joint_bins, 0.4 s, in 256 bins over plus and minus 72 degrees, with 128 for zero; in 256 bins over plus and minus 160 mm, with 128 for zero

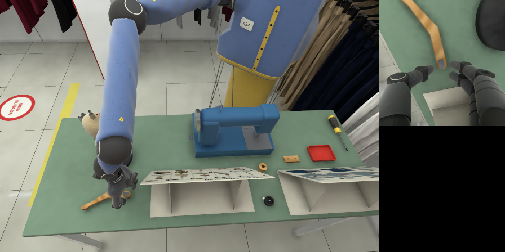R joints 101 9 -126 56 -67 27 -60, 996 -99 48, -1 0 -100, -94 -34 1, 36, tips 0 -30 177, 15 28 178, -15 29 178. Torso joints 628. Base. Camera 1094 238 904, -49 -30 -82, -55 83 3

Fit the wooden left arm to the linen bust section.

127 129 128 129 130 126 129 61 128 128 128 128 128 128 128 128 128 128 128 128 128
